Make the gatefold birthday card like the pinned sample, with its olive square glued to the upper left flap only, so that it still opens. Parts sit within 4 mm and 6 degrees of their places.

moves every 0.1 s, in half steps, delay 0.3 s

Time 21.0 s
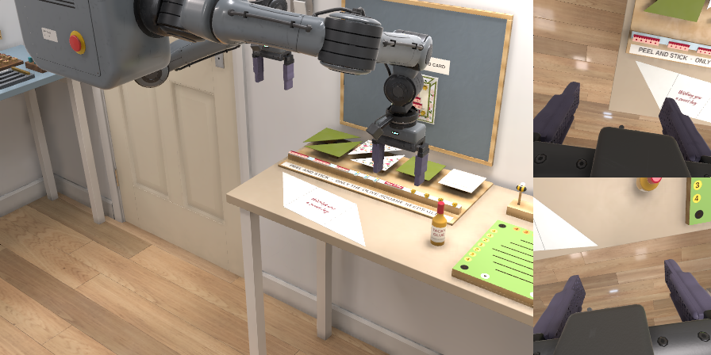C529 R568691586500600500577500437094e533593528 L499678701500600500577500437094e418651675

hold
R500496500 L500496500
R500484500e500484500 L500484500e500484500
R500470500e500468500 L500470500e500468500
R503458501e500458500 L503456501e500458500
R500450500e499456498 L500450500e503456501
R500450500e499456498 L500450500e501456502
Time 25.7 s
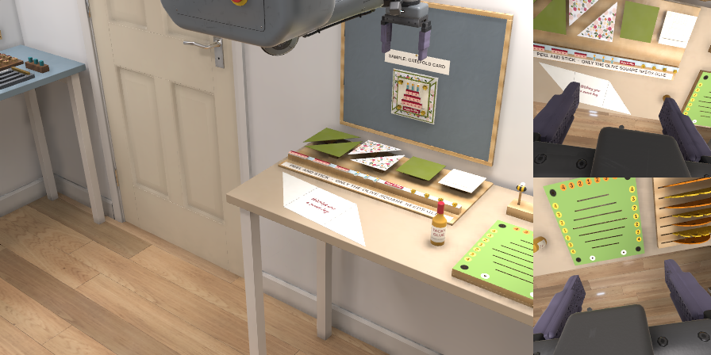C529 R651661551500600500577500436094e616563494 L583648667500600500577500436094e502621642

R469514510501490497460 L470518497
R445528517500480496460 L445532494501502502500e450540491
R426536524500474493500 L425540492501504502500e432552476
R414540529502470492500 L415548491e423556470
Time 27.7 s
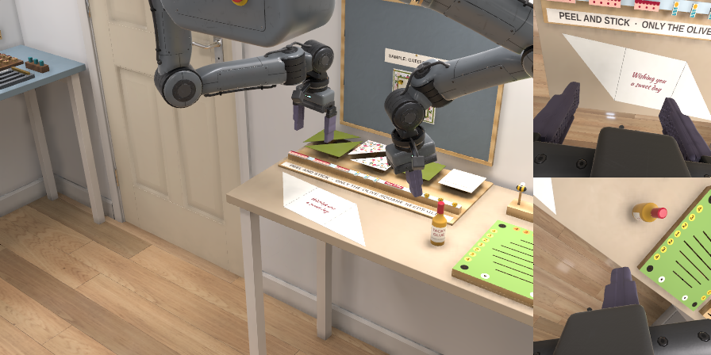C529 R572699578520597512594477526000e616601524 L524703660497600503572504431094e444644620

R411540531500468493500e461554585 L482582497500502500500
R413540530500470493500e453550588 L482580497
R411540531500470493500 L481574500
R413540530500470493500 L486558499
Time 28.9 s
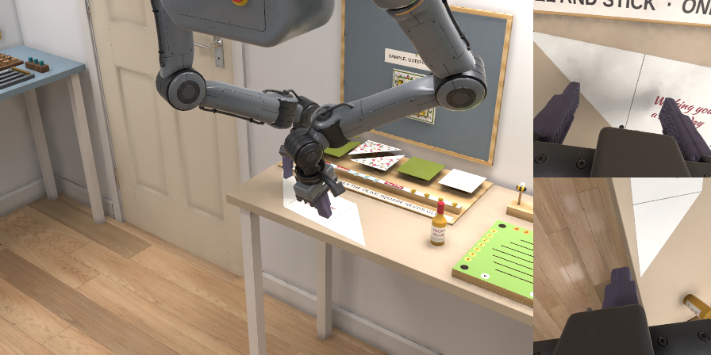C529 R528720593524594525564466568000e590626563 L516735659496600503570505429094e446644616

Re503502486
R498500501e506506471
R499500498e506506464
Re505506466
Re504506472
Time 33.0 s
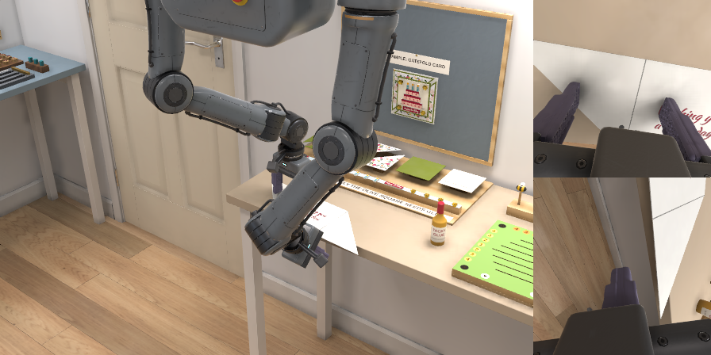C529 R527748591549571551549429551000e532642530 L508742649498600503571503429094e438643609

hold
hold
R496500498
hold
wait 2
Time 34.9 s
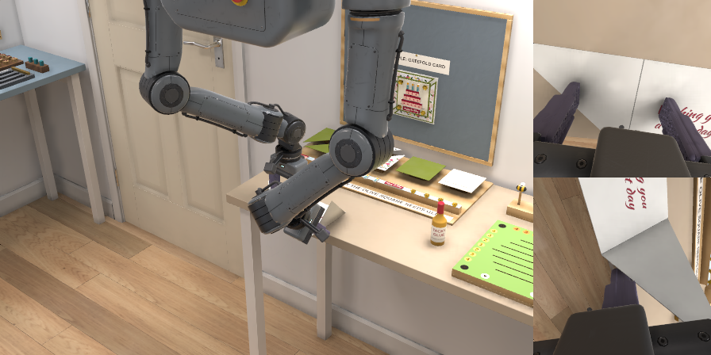C529 R526738603548571551549430552000e538643532 L507742648498600503570503429094e438643609

R510504517475500525500
R515506512472500527500
R514506515472500527500
R513504513475500527500
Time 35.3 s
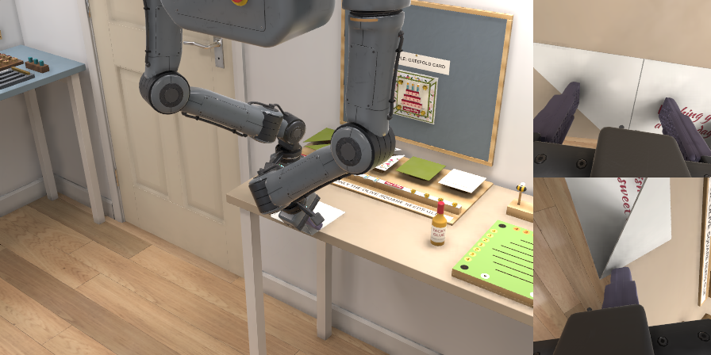C529 R524737609541581542556441559000e542644532 L507742648498600503570503429094e438643609

R515502512475500527500
R515502512473498526500
R511502514473498526540
R511504510477500524540
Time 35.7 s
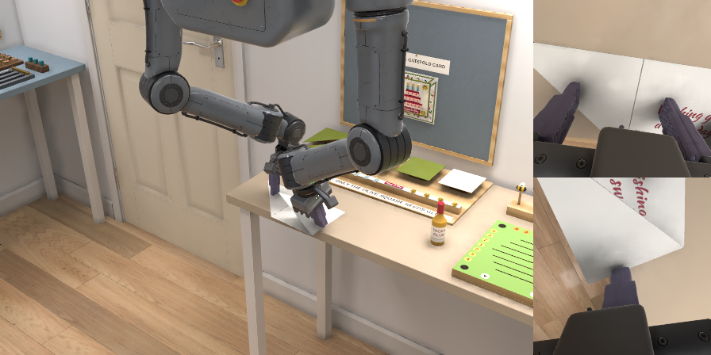C529 R527739613523594524565467568000e548643531 L507742648498600503570503429094e438643609

R511506510481500519540
R509512511488500512540
R506514510496500505540
R504514502500500500531
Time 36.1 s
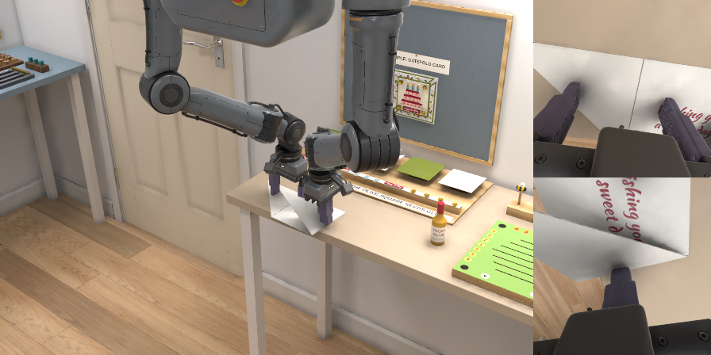C529 R531739616503600504569495572000e541644535 L507742648498600503570503429094e438643609

R503512501
R500508500
hold
hold
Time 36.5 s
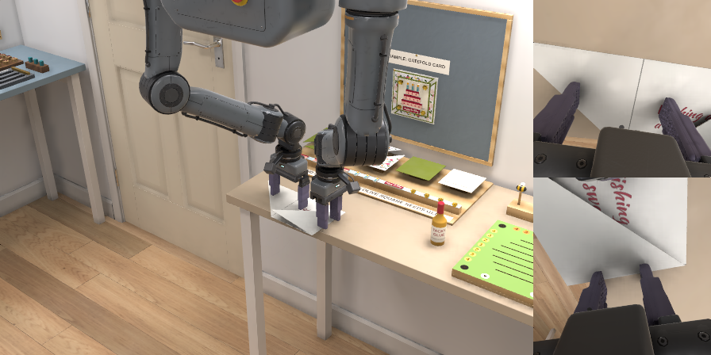C529 R532742617500600500569500573050e540644538 L507742648498600503570503429094e438643609

L494494494502502503460
R500506500500498500500 L493480493503504505460
R501506502500492500500 L487464489508512505460
R503506505500486500500 L479458485515524505500
R504506507499480498500 L465472470522538505500
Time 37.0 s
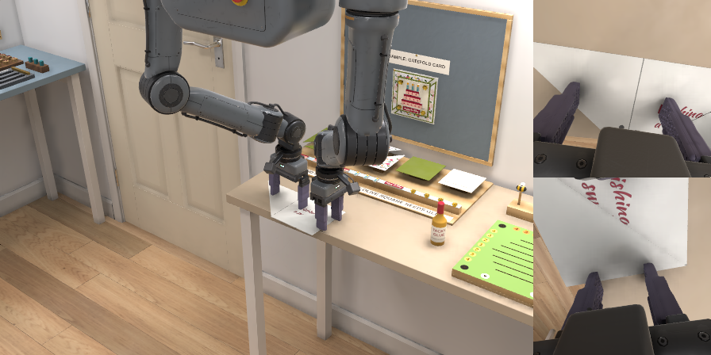C529 R532742617500600500569500573050e540644538 L507741647498600503570504429094e437643609

R506506506499476498500 L460490461525546506460
R506506506500476500500 L455498457526550508460
R506506506500476500500 L457498456526550508460e488486576
R504506507500476500500 L456498454526550508460e508492556
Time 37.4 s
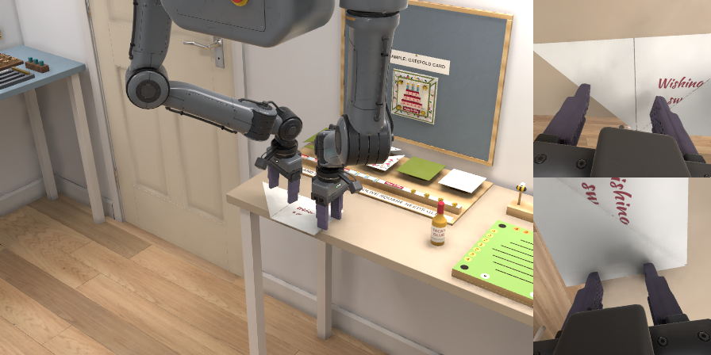C529 R532742619500600500560500580050e542644540 L501734642496598517552517416057e423639623

R501506506500476500500 L455498450526550508460e526500543
R502506508499476498500 L456498454527550507471e536506527
R502506508499476498500 L458500458527550507500e536510501
R501506506500478500500 L466512464529544506500e534514472
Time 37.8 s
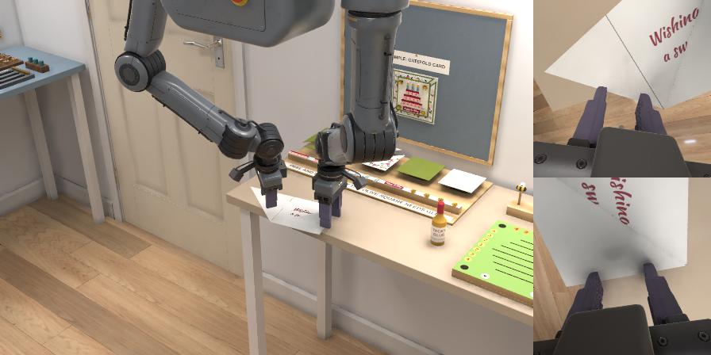C529 R533742621499600500545500589050e545644542 L491733632501593538517537409022e423637637

R500506504500480500540 L474530473531534505500e534518451
R499506503500488500540 L491552489528520499500
R500506500500494500540 L503564505526506496500
R499506498500498500540 L505556509518500496500
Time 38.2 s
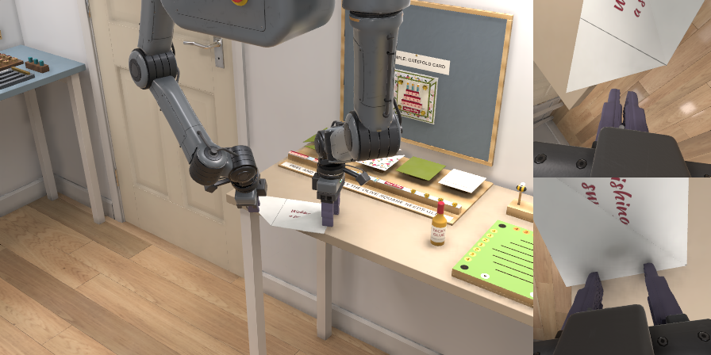C529 R533742623500600500530500595050e547643545 L483735625513583555484556419000e431640632

R501506497499500498535 L503538505511498498500
L498520504504498500500
R501506497
L497500502500500500500
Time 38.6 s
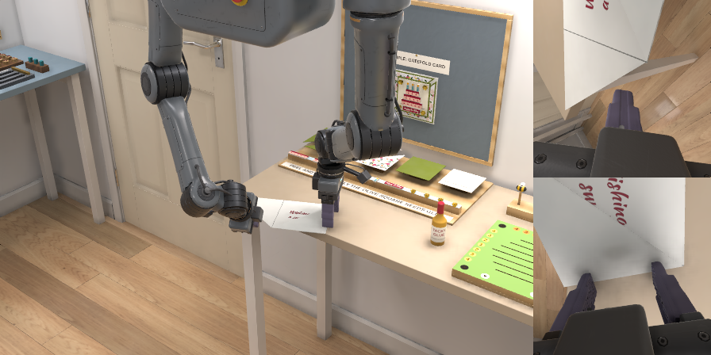C529 R533742623500600500526500596080e547643545 L483747625519572567481570431000e439643618

L498500501
L499502503
L501504513
L501504525500498500500
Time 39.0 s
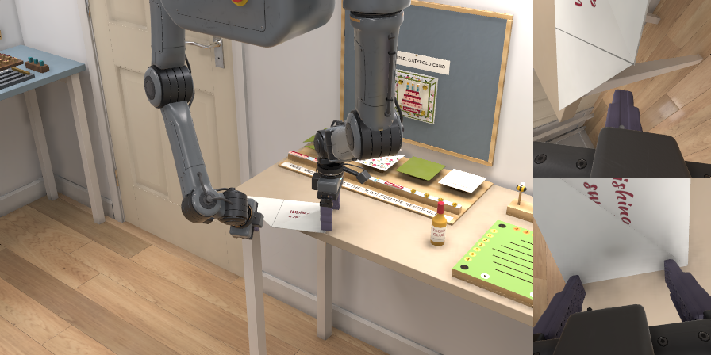C529 R533742623500600500526500596094e547643545 L483748625518571568482571432000e439643617

L506500534
L512490535
L515474521
L516460504
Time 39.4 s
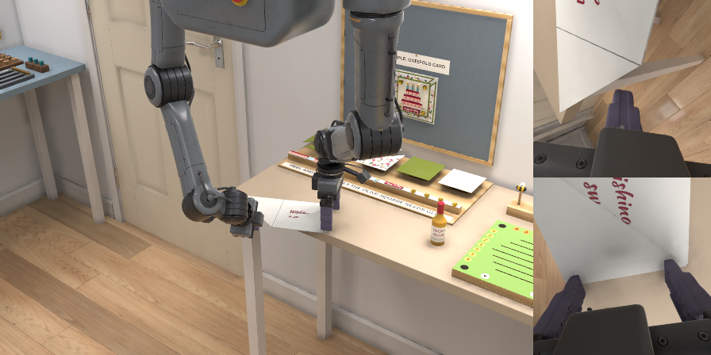C529 R533742623500600500526500596094e547643545 L483749629518571568482571432000e439643620

L529458494e510500520
L540464492
R500506496500498500500 L545476489500500500500
L544486487497500502500
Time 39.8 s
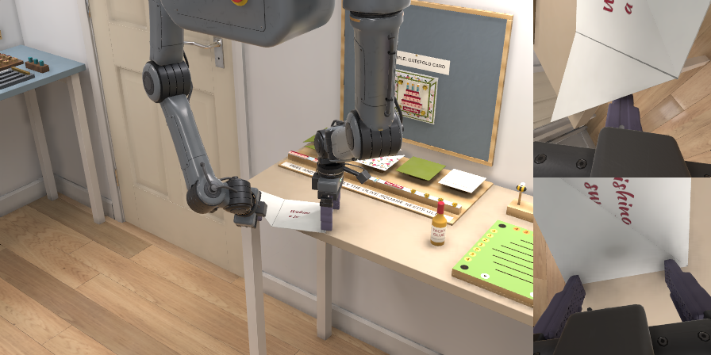C529 R533742623500600500527500596094e547643545 L487742632518571568482570431000e438643626

L536494494486500504500
L526498500477500505500
L514502503472500508500
L506504499466500509500
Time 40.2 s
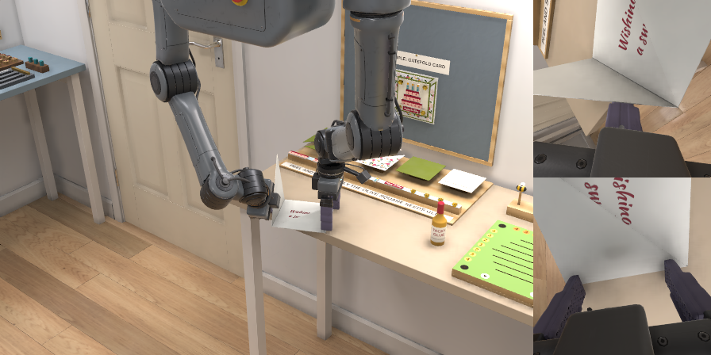C529 R533742623500600500526500596094e547644545 L496738630517573566481568429000e441643628

L502504499463500509500
L500504500463500509500
L499504498463500509500
L500504500465500508500
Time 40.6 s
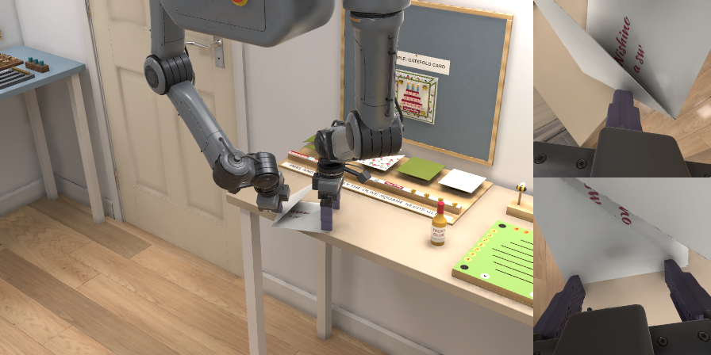C529 R533742623500600500526500596094e547643545 L499738631512587548478549416000e432640637

L499504498466502509500
L499502498464502510500
L500502500467500508500
L499506503473500505500
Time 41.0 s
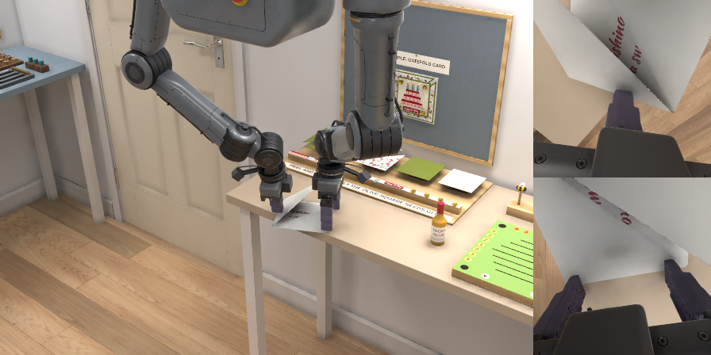C529 R533742623500600500526500596094e547643545 L499739631506597523476524406000e421637634

L502510508483500503500
L502514511
L502510508
hold
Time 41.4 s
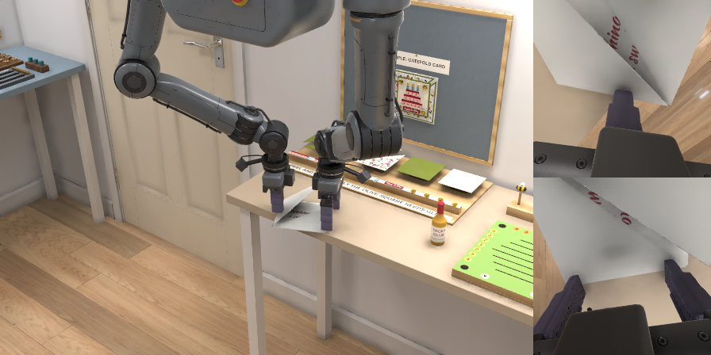C529 R533742623500600500526500597094e547643545 L499740631501600501475501403000e422639623

hold
hold
R503506498500508500500 L506500510500508500540
R505506497500516500500 L513500520500516500540
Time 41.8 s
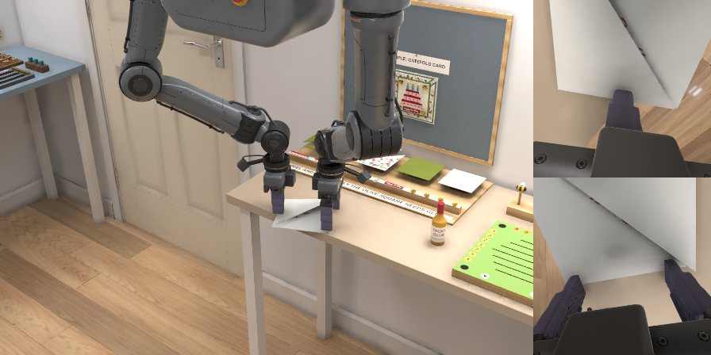C529 R533742623500600500526500597094e547643545 L500741632500600500475500403000e423639623

R508506498500522500500 L518500526500522500540
R509506499499524498500 L518500526500524500540
R509506499499526498500 L521500527500524500540
R509506499500528500500 L519500528500524500540
